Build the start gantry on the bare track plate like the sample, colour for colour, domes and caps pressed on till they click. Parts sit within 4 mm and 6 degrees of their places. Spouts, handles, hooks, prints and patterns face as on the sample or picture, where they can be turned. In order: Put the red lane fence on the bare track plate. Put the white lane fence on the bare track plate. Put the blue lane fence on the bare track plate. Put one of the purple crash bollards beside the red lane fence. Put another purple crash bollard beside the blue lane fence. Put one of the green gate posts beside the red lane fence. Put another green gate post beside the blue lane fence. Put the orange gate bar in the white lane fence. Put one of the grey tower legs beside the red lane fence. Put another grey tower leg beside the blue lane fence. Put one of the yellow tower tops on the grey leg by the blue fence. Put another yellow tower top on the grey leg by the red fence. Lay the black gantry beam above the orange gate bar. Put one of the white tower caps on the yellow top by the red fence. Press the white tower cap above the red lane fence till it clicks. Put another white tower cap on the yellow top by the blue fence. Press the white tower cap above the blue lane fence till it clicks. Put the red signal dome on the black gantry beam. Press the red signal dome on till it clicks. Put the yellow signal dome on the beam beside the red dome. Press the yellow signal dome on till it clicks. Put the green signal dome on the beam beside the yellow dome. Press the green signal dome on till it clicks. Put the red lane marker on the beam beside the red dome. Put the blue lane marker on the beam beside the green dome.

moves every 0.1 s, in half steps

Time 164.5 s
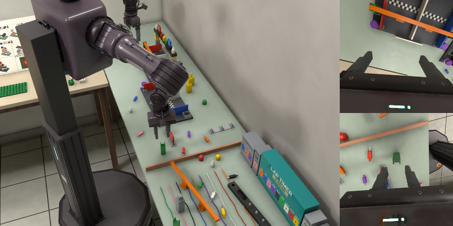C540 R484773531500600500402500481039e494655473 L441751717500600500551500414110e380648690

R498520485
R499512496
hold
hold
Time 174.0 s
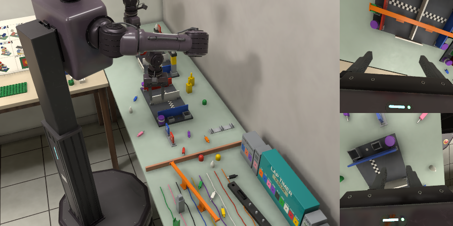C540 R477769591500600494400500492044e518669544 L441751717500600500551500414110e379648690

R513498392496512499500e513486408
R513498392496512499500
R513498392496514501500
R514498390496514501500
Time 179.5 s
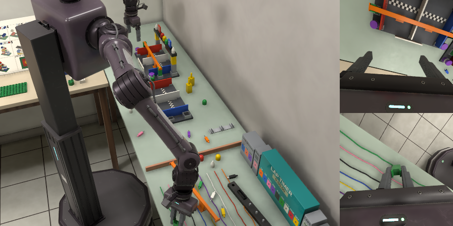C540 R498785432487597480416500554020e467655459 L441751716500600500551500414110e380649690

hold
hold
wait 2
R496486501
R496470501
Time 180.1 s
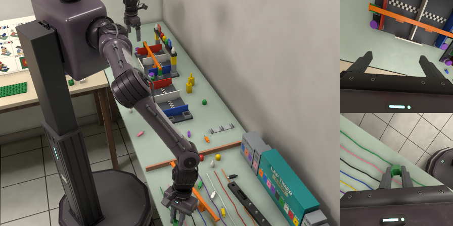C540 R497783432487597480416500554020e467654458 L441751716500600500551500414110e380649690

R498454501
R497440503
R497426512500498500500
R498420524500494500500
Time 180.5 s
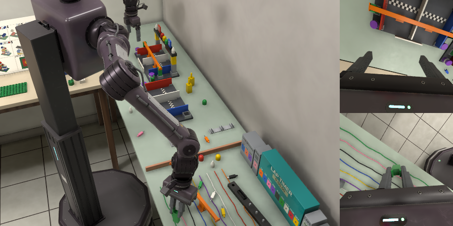C540 R497769434487597479415500553020e460646457 L441751716500600500551500414110e380649690

R496426551500490500500e454458500
R496438576500488500500
R496460590500486500500
R493478600502482501500
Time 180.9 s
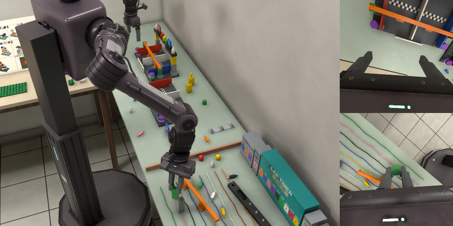C540 R497757451490597478410500544020e452638458 L441751717500600500551500414110e380649690

R494492604502482501500
R494498604500482500500e521510500
R496500605500482500500e533516501
R497502603500482500500e545520502
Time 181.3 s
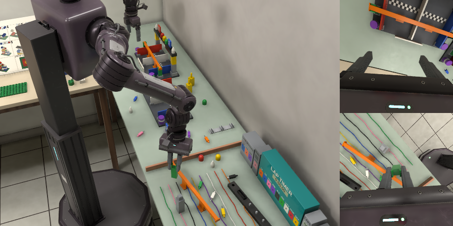C540 R496757475493597477405500531020e456639458 L441751716500600500551500414110e380649690

R495504602502482501500e558526508
R495506602502482501500e566530510
R494508604500482500500
R495506602500484500500
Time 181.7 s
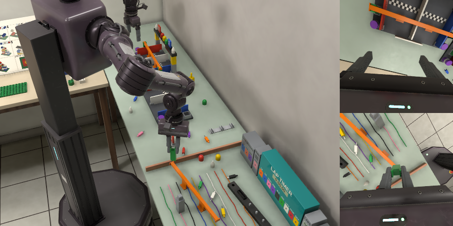C540 R495758498496597476401500517020e471645460 L441751717500600500551500414110e380649690

R495508602500484500500
R495508602500482500500
R497508603500482500500
R495508602502482501500
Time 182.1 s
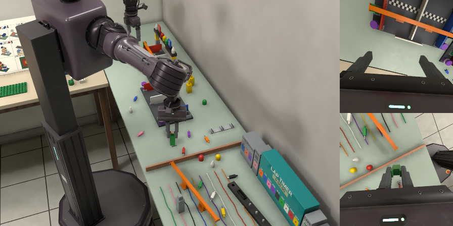C540 R495760521499597476400500504020e493655472 L441751717500600500551500414110e380649690

R495510602502482501500
R495510602500482500500
R494510604500482500500e577532621
R494512604501482498500e569510633
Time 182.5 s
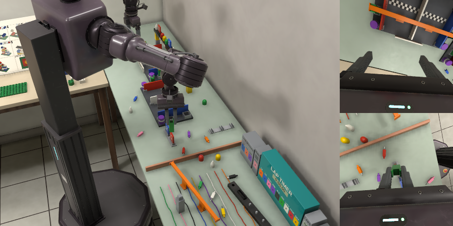C540 R494763545502597476401500490020e511665495 L441751717500600500551500414110e379649690

R497512603501482498500e555496641
R495514602500482500500e540486640
R494516598502482501500e522480639
R495518594502484501500e509482627
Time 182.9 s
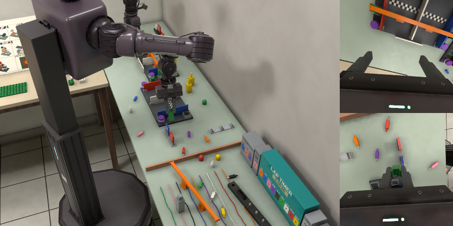C540 R493767567506597476403500476020e520662526 L441751717500600500551500414110e379648690

R496520584502486501500e497492609
R496524569502488501500e491502585
R497530549502490501500
R498532531500494500500
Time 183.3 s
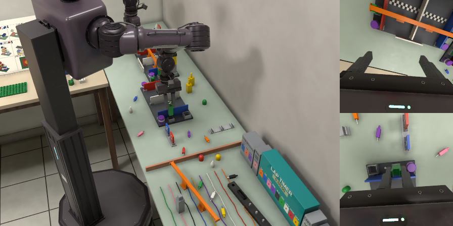C540 R493773581507597477405500468020e519662545 L441751717500600500551500414110e379648690

R500530516
R499524504
R499514498
R499504498502498501500
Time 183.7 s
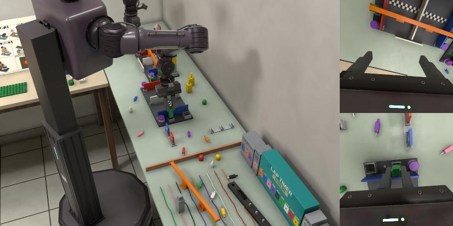C540 R493777583508597477405500468020e518666549 L441751717500600500551500414110e379648690

hold
hold
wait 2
R501498496
hold
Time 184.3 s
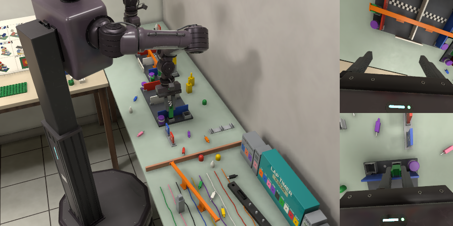C540 R493777583508597478406500467020e518666548 L441751717500600500551500414110e379648690

hold
hold
R499504496
R499508496
R499510498
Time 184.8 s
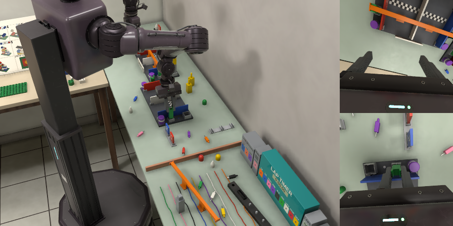C540 R493778583508597477406500467020e518666548 L441751717500600500551500414110e379648690

R499510498
R501514498
R501516498
R499516498
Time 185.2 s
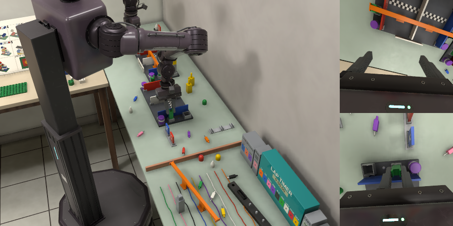C540 R493782583508597477406500467020e517668549 L441751717500600500551500414110e379648690

R499516498
hold
R499506496500500500500
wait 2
R499504496500500500516
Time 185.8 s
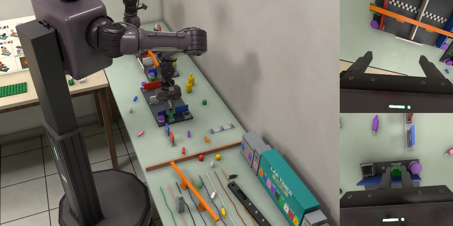C540 R493782583508597477406500467020e517669549 L441751717500600500551500414110e379648690

R501500498
hold
hold
R499498498
R499494498
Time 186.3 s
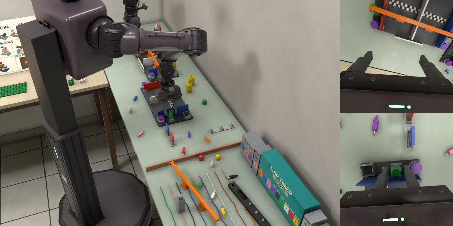C540 R493782583508597477406500467036e517669549 L441751717500600500551500414110e379648690

R501480498
R500466494
R502458478
R507456458502498501500e515464454
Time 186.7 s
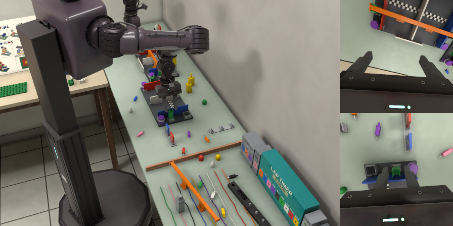C540 R493775580508597477406500467036e518665546 L441751717500600500551500414110e379648690

R515468431504498501500
R517482409506496502500
R518492397506494502500
R519496393506494502500e483500356
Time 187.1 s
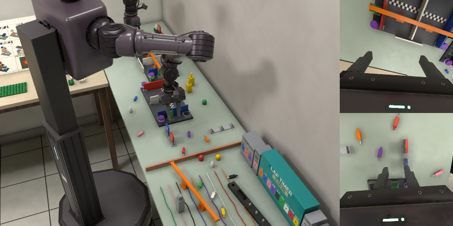C540 R497771560507598482407500463036e520660523 L441751717500600500551500414110e379649690

R516500395507496504500e461510340
R515502392505496504500e441508343
R517502393506494502500e423498358
R519502391506494502500
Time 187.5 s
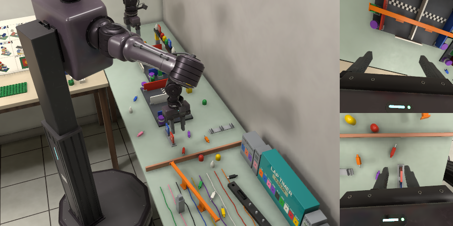C540 R501771536506599487408500460036e507660488 L441751717500600500551500414110e379649690

R519502393506496502500
R518504395506494502500
R519504393505494504500
R519504393505494504500
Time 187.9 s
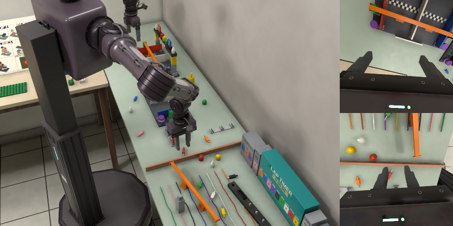C540 R506772513504600492410500456036e485655466 L441751717500600500551500414110e379649690

R518504395506494502500e420480459
R516506397506494502500e431484471
R516506397505494504500e451484482
R515506400505496504500e466490489
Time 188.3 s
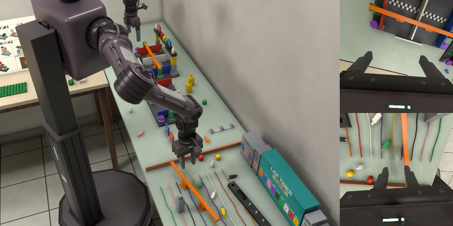C540 R510774489502600496412500452036e469651459 L441751716500600500551500414110e380649690

R514508411506496502500
R513510421506496502500
R510514434
R507518452502498501500
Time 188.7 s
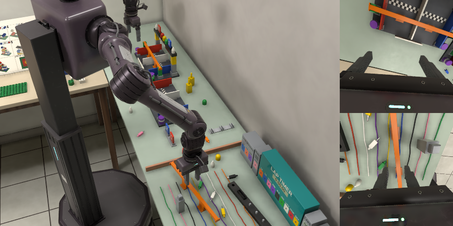C540 R513777473500600500413500451036e466650458 L441751716500600500551500414110e380648690

R504520472
R499520487500498500500
R499512498
hold
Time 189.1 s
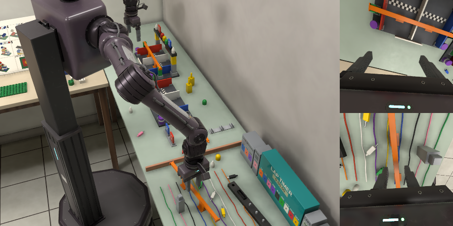C540 R514781470500600500414500449036e470651459 L441751716500600500551500414110e380648690

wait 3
R498498501
hold
R496498501
hold
hold
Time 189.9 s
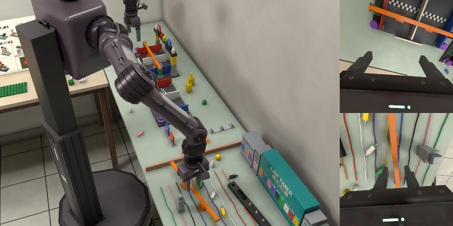C540 R514781470500600500414500449036e469651459 L441751716500600500551500414110e380648690

hold
R500512500
R500524500
R499524502
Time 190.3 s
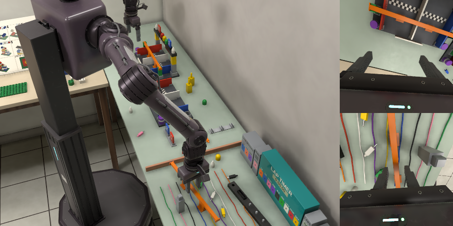C540 R514784470500600500414500449036e472652460 L441751716500600500551500414110e380648690

R498520499
R498510499
hold
hold
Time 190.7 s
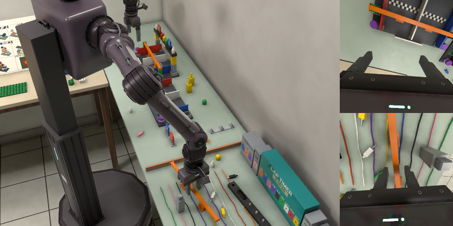C540 R514786470500600500414500449036e474653461 L441751716500600500551500414110e380648690

hold
R498500499500500500464
hold
R498498501
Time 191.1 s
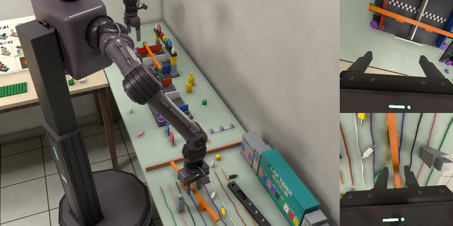C540 R514787470500600500414500449028e474653461 L441751716500600500551500414110e380648690

hold
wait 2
R498498499
hold
hold
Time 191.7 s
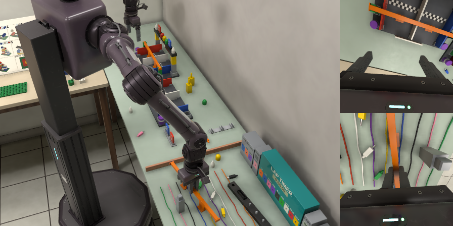C540 R514786470500600500414500449011e474653461 L441751716500600500551500414110e380648690

R498484501
R497468503
R493456511
R492448523500502500500
